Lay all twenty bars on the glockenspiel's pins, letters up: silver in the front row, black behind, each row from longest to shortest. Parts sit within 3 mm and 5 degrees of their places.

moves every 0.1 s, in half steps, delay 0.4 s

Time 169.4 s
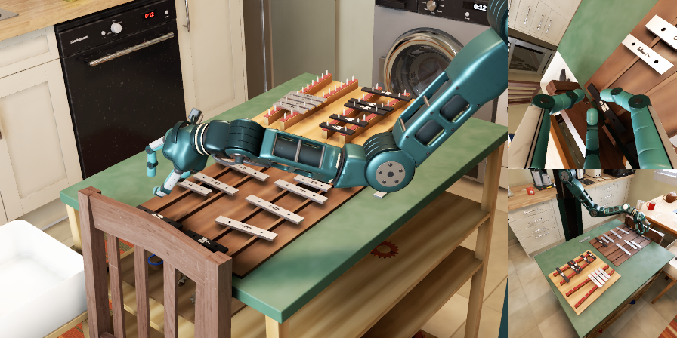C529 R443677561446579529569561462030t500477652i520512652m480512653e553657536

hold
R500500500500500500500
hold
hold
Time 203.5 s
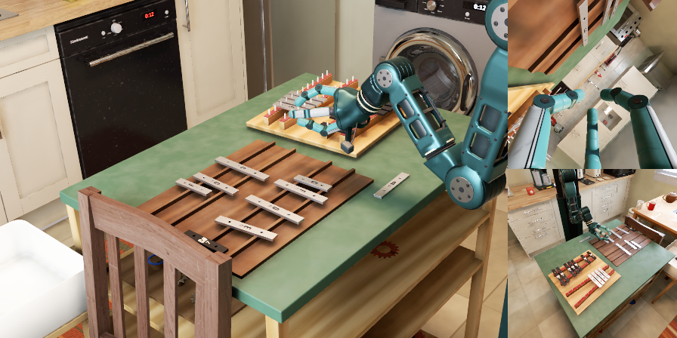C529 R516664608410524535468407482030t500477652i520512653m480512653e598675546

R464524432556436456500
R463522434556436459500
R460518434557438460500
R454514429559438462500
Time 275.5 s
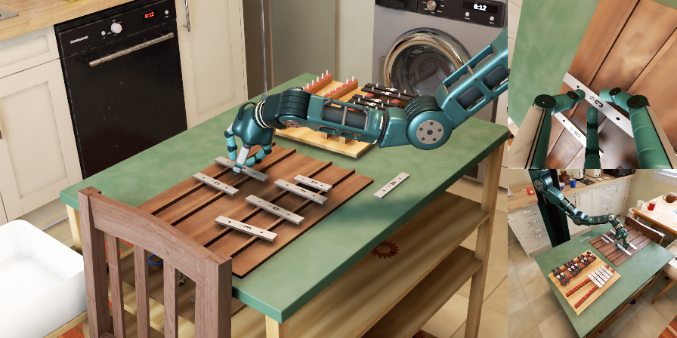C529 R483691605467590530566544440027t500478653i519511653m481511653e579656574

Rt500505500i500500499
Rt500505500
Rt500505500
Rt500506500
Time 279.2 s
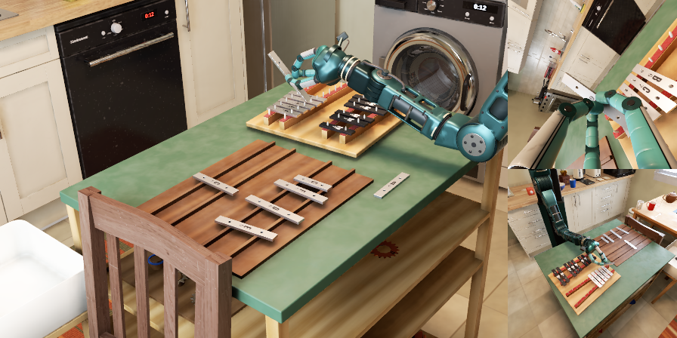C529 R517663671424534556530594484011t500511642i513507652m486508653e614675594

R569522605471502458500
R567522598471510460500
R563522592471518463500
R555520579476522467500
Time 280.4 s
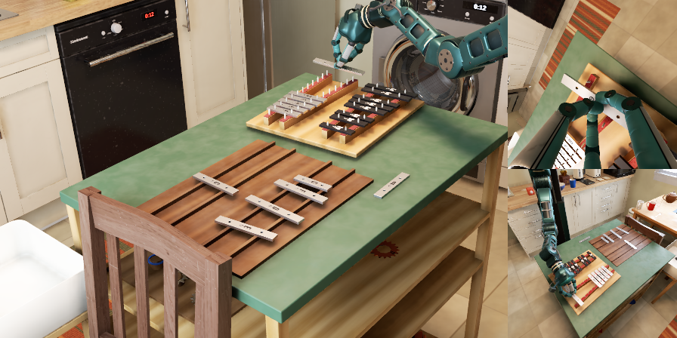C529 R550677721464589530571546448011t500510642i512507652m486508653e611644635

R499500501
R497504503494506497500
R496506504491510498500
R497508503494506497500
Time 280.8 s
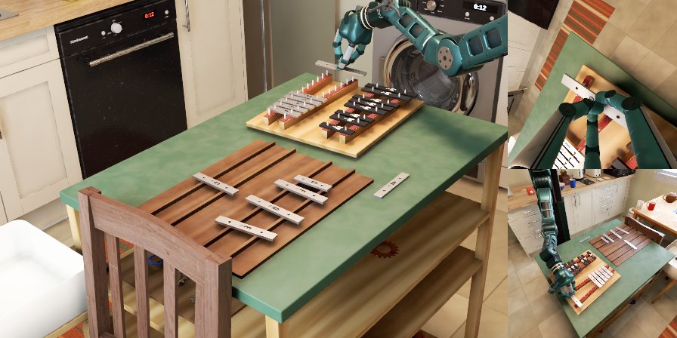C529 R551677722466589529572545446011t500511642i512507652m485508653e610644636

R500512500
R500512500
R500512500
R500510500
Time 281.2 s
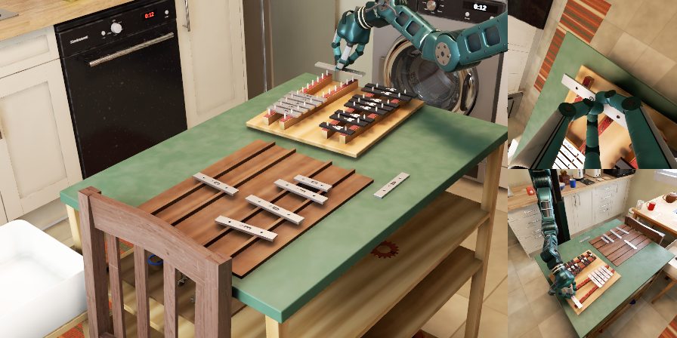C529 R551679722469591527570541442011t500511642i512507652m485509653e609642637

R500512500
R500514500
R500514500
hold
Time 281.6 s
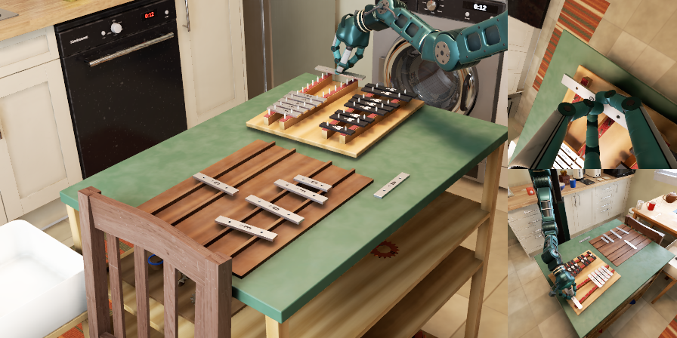C529 R551681722469591527570541441011t500511642i512507652m485509653e609641637

hold
hold
Rt500496502i478488485m524486484
Rt500485506i490494493m512493492
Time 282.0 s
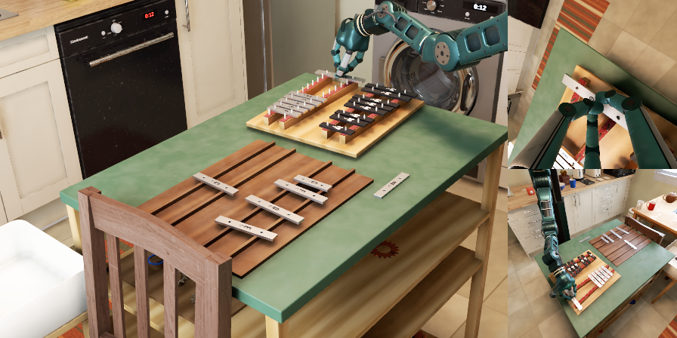C529 R551684722469591527570541441011t500510642i512507652m485509653e609641637

Rt500474509i504502499m499501498
Rt500472508i508504500m495503499
Rt500480505i509505501m493504500
Rt500486504i507504501m494503501
Rt500495501i502501501m498501501
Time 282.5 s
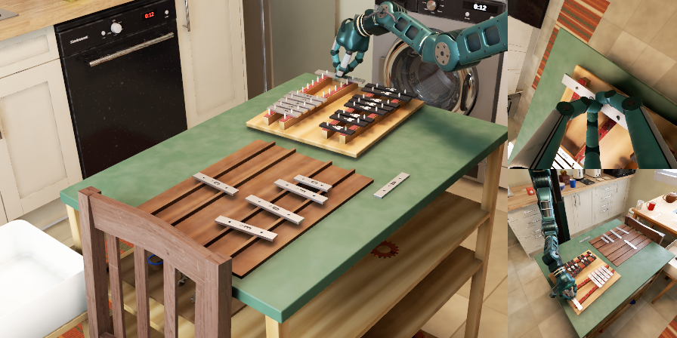C529 R551684722469591527570541441006t500503645i513507652m485508653e609641637

hold
Rt500501499
hold
R496490499503500506500
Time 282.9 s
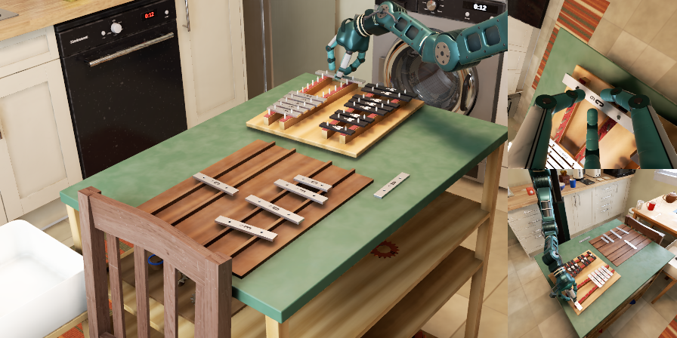C529 R551684722469591527570541441031t500476654i521512652m479512652e609641637

R489474501509498511500
R484464488517494520500
R476462464524488530500
R469476429527486535500
R464490397527486538500
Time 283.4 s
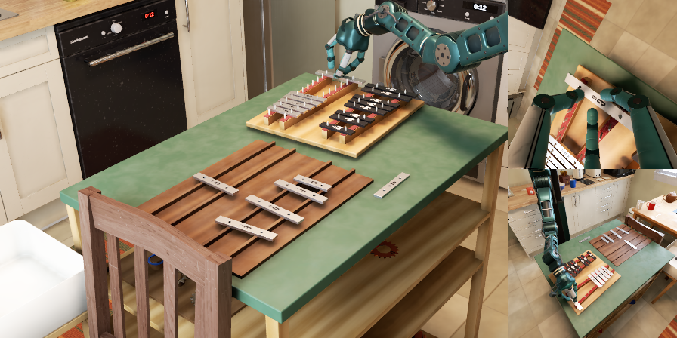C529 R550683722467590528569544442030t500477653i520512653m480512653e609642636

R464500376523486537500
R465502372523490534500
R465502372520496532500
R466502370517500529500
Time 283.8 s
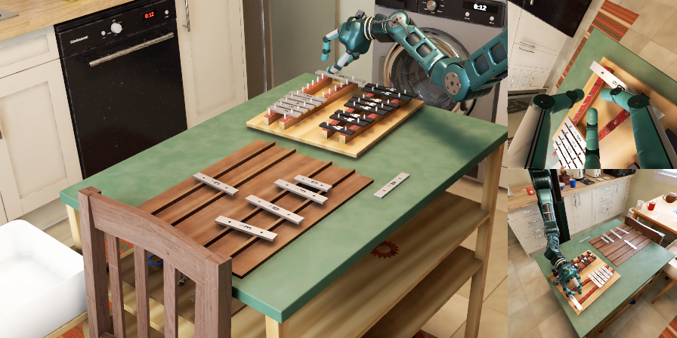C529 R544676712446574540561567457030t500477653i520512653m480512653e613655627

R467494376514504526500
R466486383512508522500
R467482387508510518500
R467486390505512512500
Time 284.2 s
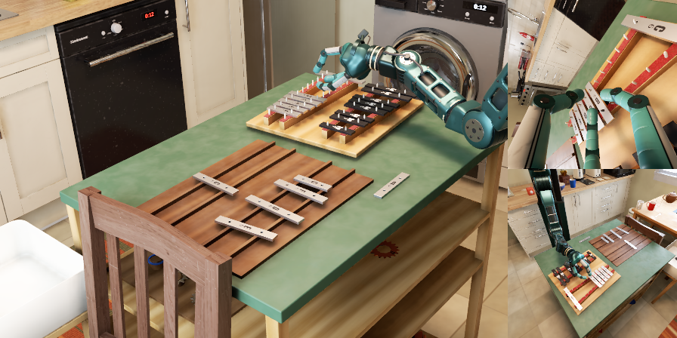C529 R536675685428552547544585473030t500477653i520512653m480512653e620673603

R467488390502512510500
R467496387496512504500
R469508385491512498500
R469518385487510491500
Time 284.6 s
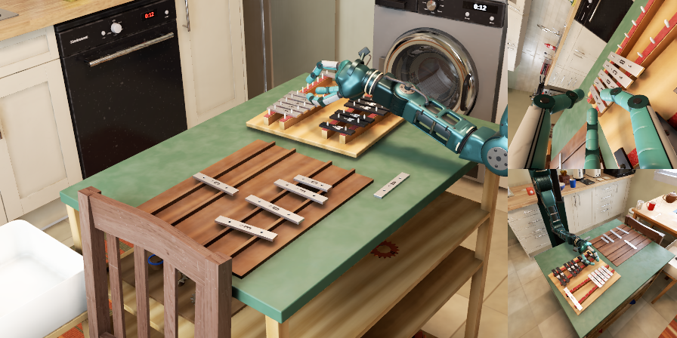C529 R529672660425537555529593477030t500477653i520512653m480512653e626679584

R467516387484508488500
R464512387482506487500
R464506387482504484500
R462502387481502483500
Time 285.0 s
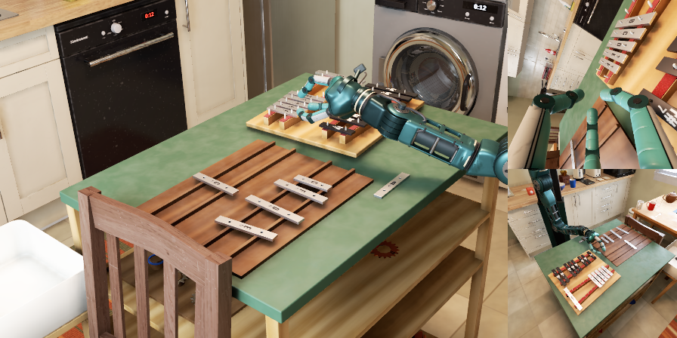C529 R522672636430538561526592472030t500477653i520512653m480512653e628681576

R462500387479500481500
R462498387478498480500
R460496389478496480500
R460496389478494480500
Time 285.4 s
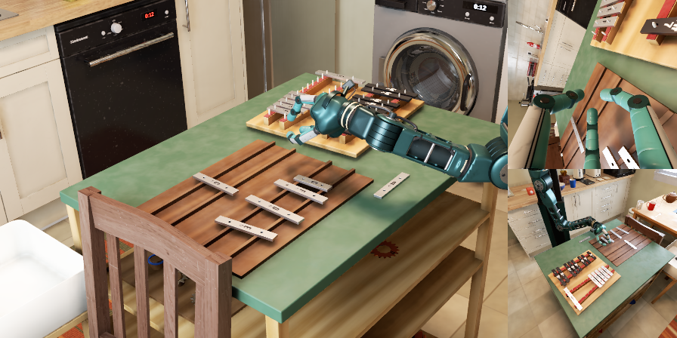C529 R515675611438553558534585459030t500477653i520512653m480512653e621680571

R460500392479494478500
R461506400479494476500
R469516415482494475500
R483532439485496475500
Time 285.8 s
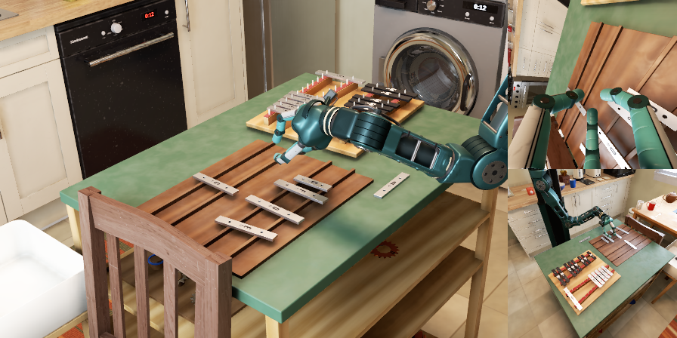C529 R506675586446569547546572447030t500477653i520512653m480512653e607675564

R495542461488498478500
R503538479492498482500
R505528488495498488500
R503514497
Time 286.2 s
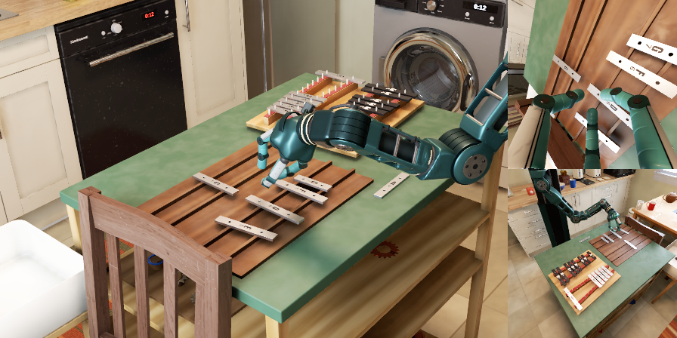C529 R499678565458584535559554441030t500477653i520512653m480512653e593666555

hold
hold
hold
hold
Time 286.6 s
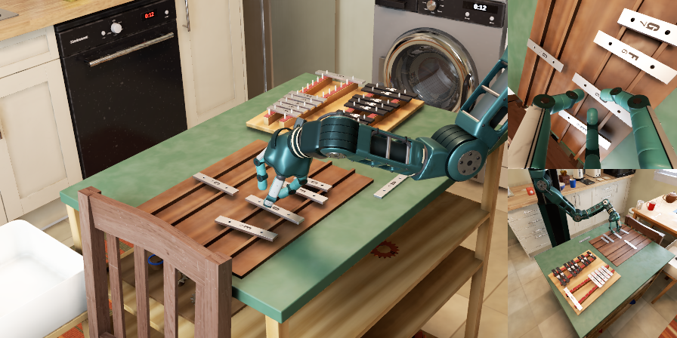C529 R500685561468590530566544439030t500477653i520512653m480512653e589663553

R503512500
R503522500500502500500
R501524501
R500520500
hold
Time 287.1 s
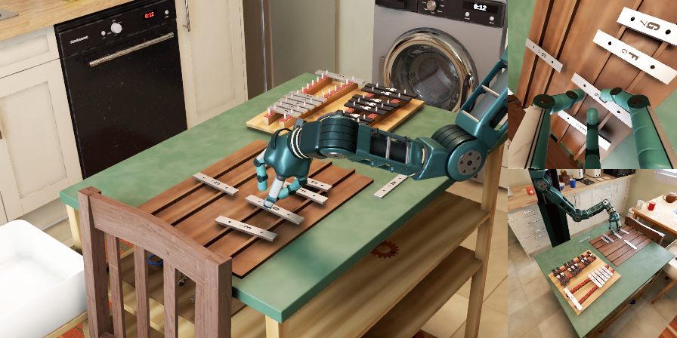C529 R500686561468590530566544439030t500477653i520512653m480512653e589663553

R500502500
hold
hold
Rt500506500i495497500m505497500
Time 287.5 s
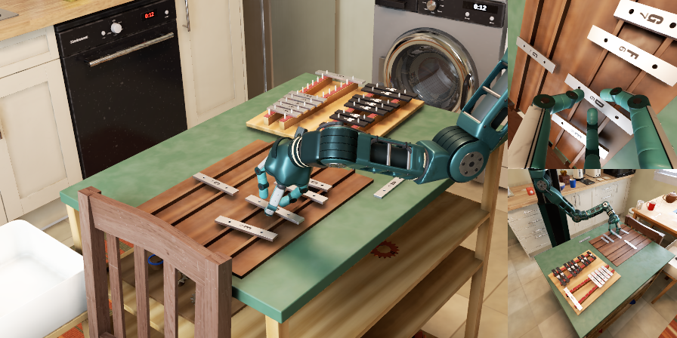C529 R500691561468590530565544438030t500477653i520512653m480512653e590664554

hold
Rt500506500i495497500m505497500
Rt500506500i494497500m505497500
Rt500506500i494497500m501499500
Rt500506500i499499499m501500499
Rt500506500
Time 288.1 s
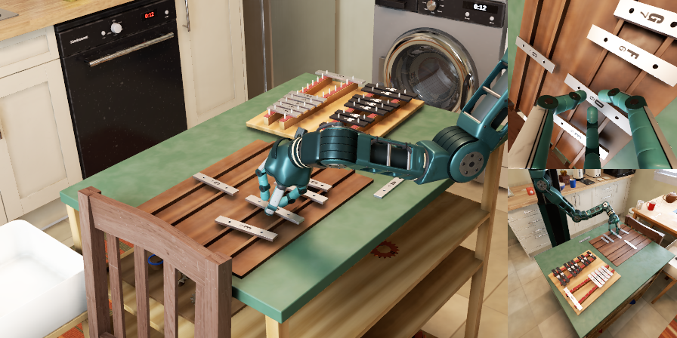C529 R500691561468590530565544438021t500482653i516510653m483510653e591664554

Rt500506500
R500502500t500506500
Rt500503498i495497498m504497498
Rt500508495i487492494m513493494
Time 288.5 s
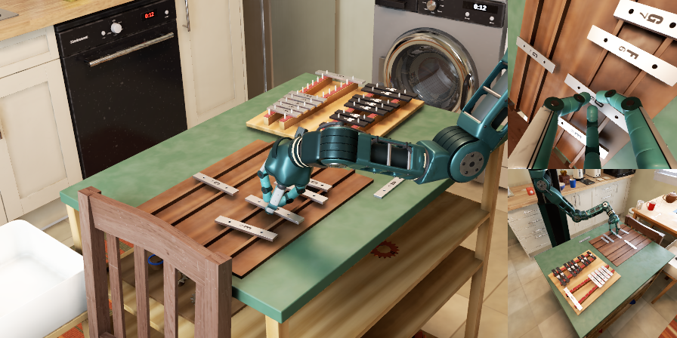C529 R501691561468590530565544438013t500488653i514508653m485509653e590664554

Rt500514491i478488488m521488488
Rt500517489i473485482m526485483
Rt500511492m526485482
Rt500505496
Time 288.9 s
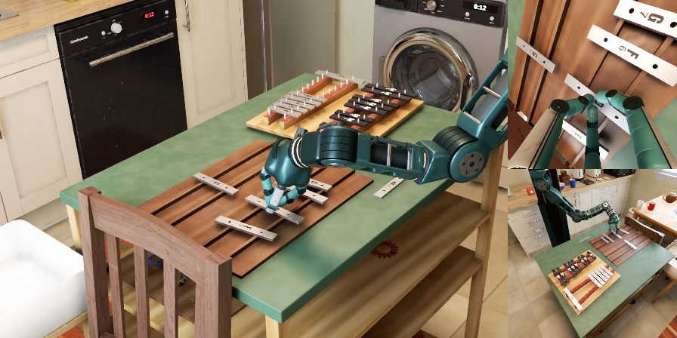C529 R500691561468590530565544438008t500495652i513508652m486508652e590664554

Rt500500501
Rt500498501
Rt500498501
Rt500499500
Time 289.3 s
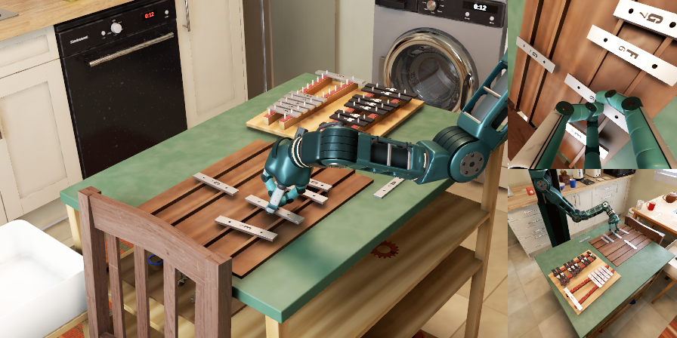C529 R501691561468590530565544438012t500511641i513508653m486508653e591664554

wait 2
R499484504500500506500
R498462509499502513500
R498438523501504520500
R505428542503506524500
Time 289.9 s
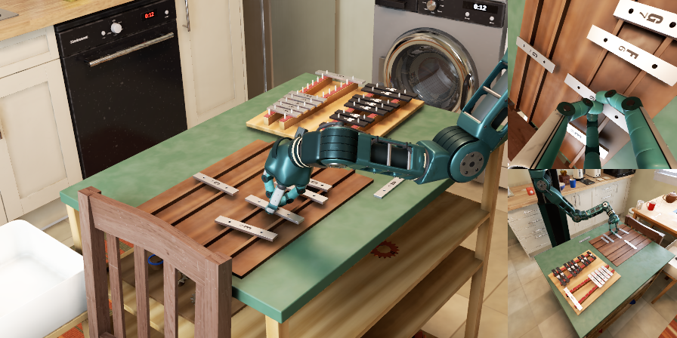C529 R501691561468590530565544438011t500510642i513508653m486508653e590664554

R519432571507508528500
R531444598510512531500
R536462613516512530500
R539476621520512529500
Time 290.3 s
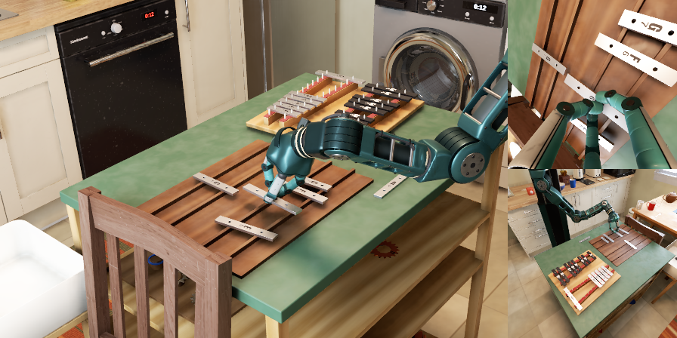C529 R500683563461587531560549437011t500510642i513507653m486508653e592665554

R540484623526508528500
R537484623528506528500
R539484621531502525500
R539486621534498522500
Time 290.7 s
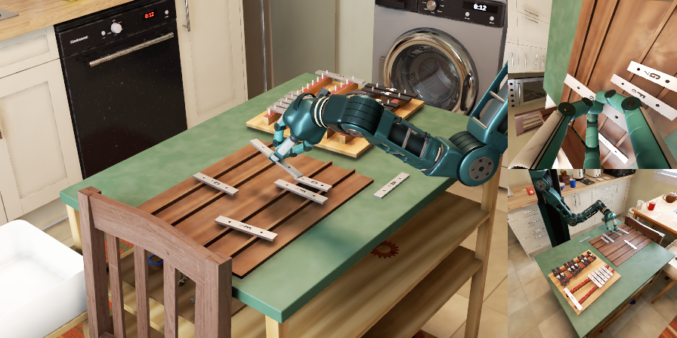C529 R505671583446574540543565438011t500509642i513507653m486508653e600671562

R540490623535494518500
R540492620535490512500
R534496606527486506500
R526498588521486500500
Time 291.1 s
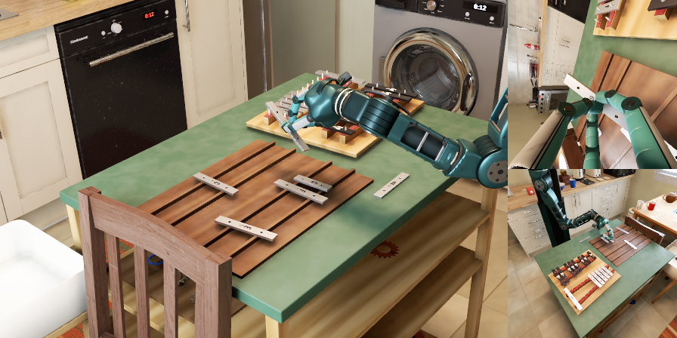C529 R512667607436556553527581448011t500510642i513507653m486508653e615678571

R523496582518486498500
R520500588514484491500
R520502594509482487500
R519500592503484484500
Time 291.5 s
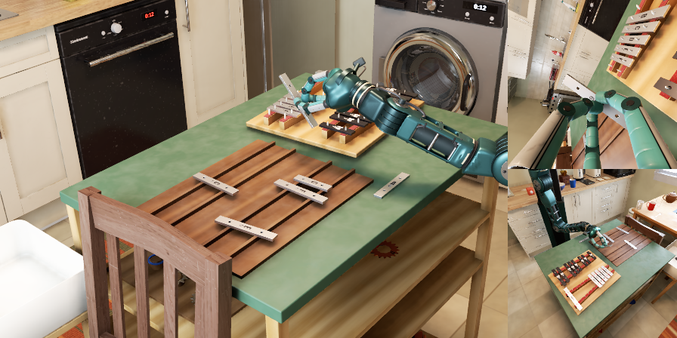C529 R521664635427533560520594473010t500510642i512507653m486508653e627680576

R519502590499488480500
R522506592495490476500
R527510608491494471500
R533512621485498465500
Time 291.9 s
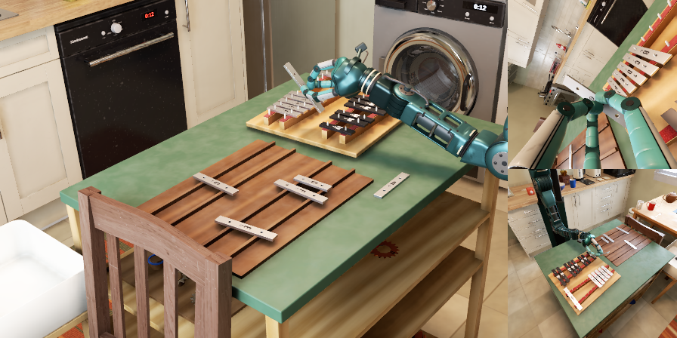C529 R525664655421531554528595486010t500510642i512507653m486508653e626680582

R538516626477504463500
R539518621473510462500
R537520614471516463500
R535522602471520466500
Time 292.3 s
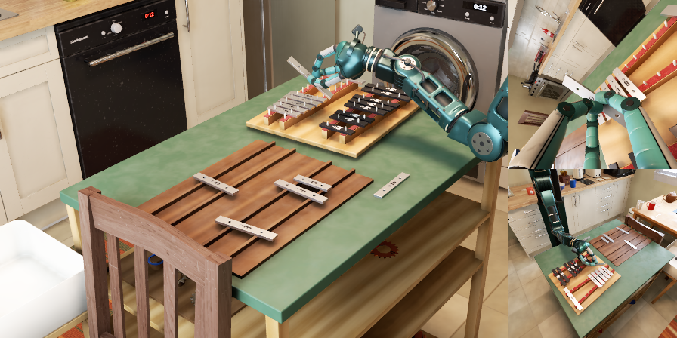C529 R530666675424546546546588486010t500510642i512507653m486508653e620675597

R531528579474522469500
R527530559477520474500
R519530536485514481500
R512522519491510486500
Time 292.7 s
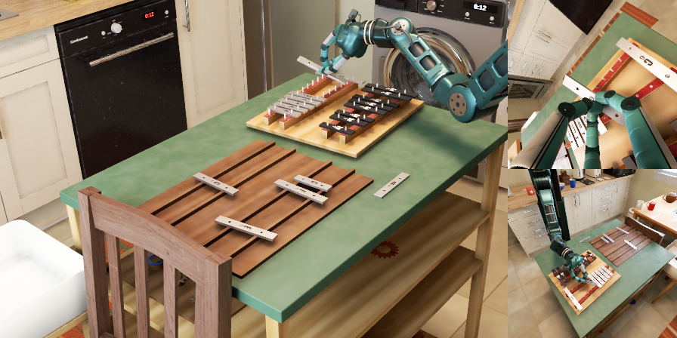C529 R539671702444573538566568467010t500510642i512507653m486508653e613662619

R505512507
hold
R499500499500500500500
hold
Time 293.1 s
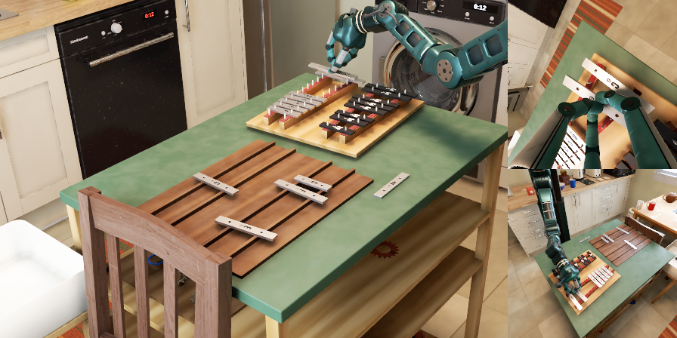C529 R546678716464588531571547448010t500510642i512507653m486508653e609648631

R500498500
R500498500499502499500
R500498500498506496500
R497500500497508494500
hold
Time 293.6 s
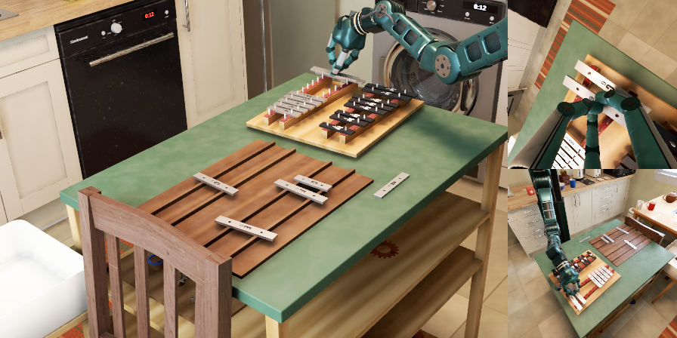C529 R547679716467590529571544445010t500510642i512507653m485508653e608647632

R500504500499502499500
R503508500
R501510501
R500512500
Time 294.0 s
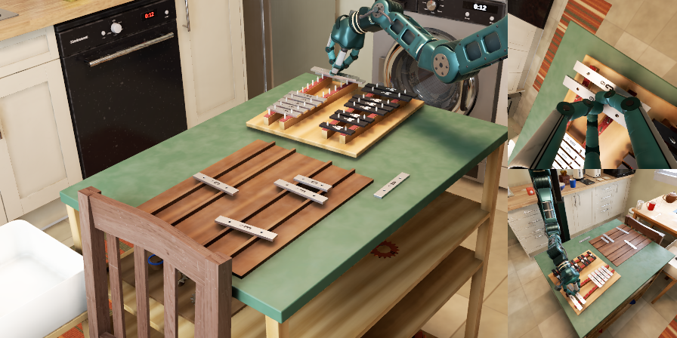C529 R546679716470591529570541442010t500510642i512507653m485508653e607646632

R500512500
R500512500
R500510500
Rm527484481
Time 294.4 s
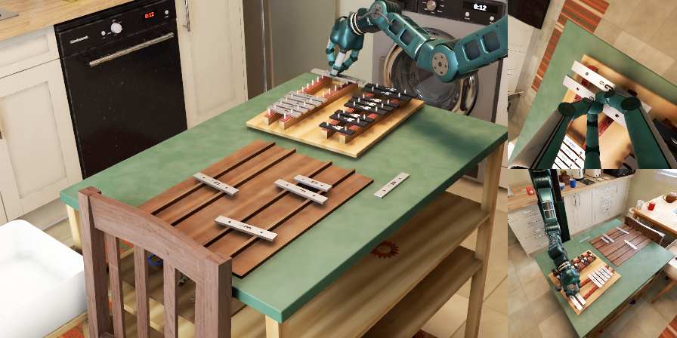C529 R547681717471591529570541441010t500509642i512507653m485509653e607646632

hold
hold
Rt500499502i476486483m526485483
Rt500487507i486492490m516491490
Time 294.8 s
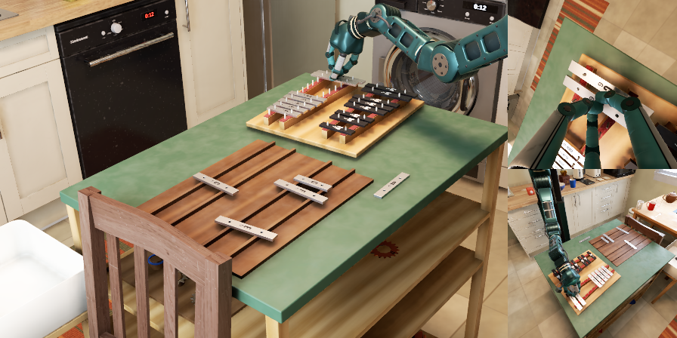C529 R546683717471591529570541441011t500510642i512507653m485509653e607646632

Rt500478508i500500497m502499497
Rt500472509i508504500m495503499
Rt500482504i508505500m494504499
Rt500486503i509505501m493504501
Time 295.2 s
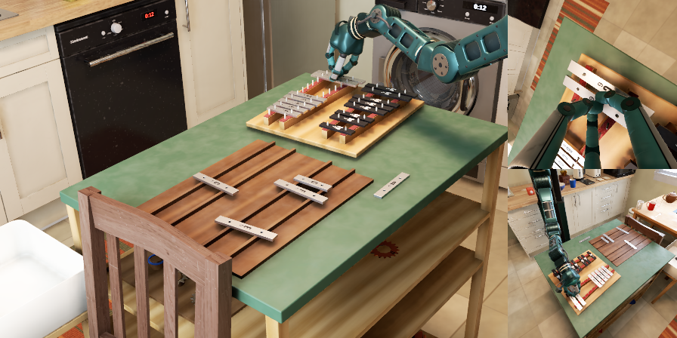C529 R546684717471591529570541441011t500510642i512507653m485509653e607646632

Rt500494500i504502501m497502501
Rt500495500i501500500
R499496499503500503500
R491484495506496508500
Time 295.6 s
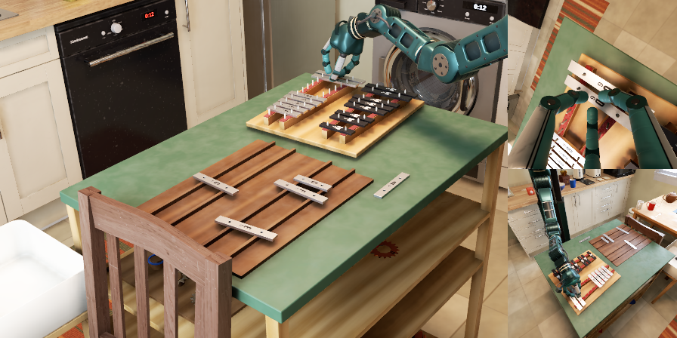C529 R546683717471591529570541441024t500483652i519511652m481511652e607646632

R482474484511492518500
R474468466517488526500
R469472439520484532500
R463482416520482534500
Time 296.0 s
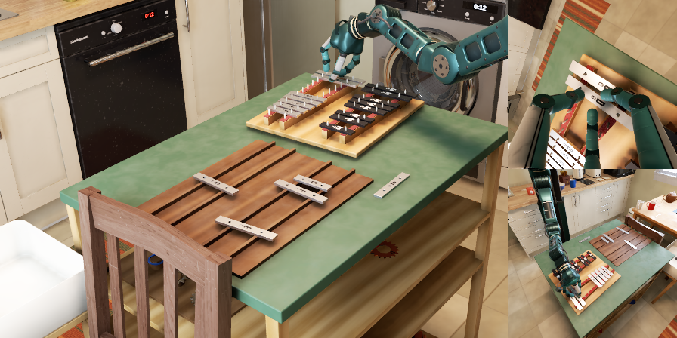C529 R546683717470591530570542442031t500477652i520512652m479512653e607647632

R464492397520482534500
R463498389520484532500
R464502384517488529500
R466502383514490529500
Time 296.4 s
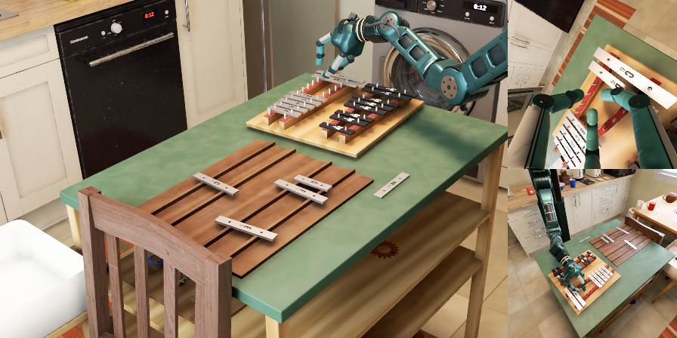C529 R540676707450578537564562455031t500477652i520512652m479512653e611656624

R467500384514492526500
R466500386511496524500
R463496386510500522500
R462488390509504519500
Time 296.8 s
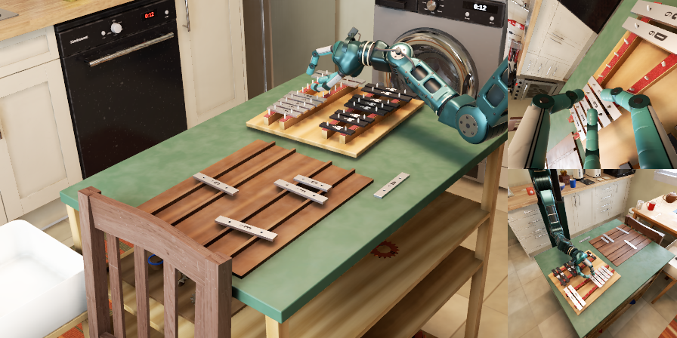C529 R531675683430559540552581471031t500477652i520512652m479512653e617671605

R462482393507506517500
R461480394505506512500
R459484393502508510500
R460494389499510504500
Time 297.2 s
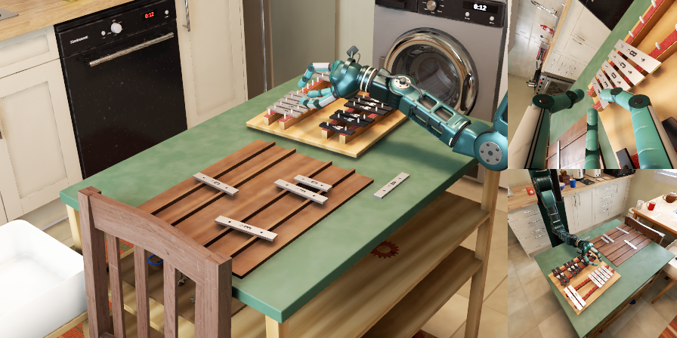C529 R524674659421543544537590480031t500477652i520512652m479512653e623678588

R463510386493510496500
R461518384490508491500
R461520384488506486500
R459514385488506484500
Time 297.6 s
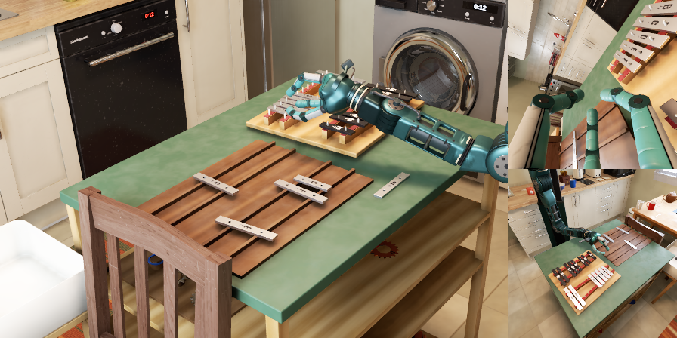C529 R515670636420534550528594480031t500477652i520512652m479512653e625680578

R456506385486504482500
R456502385485502481500
R456500385483500480500
R456498385482498478500
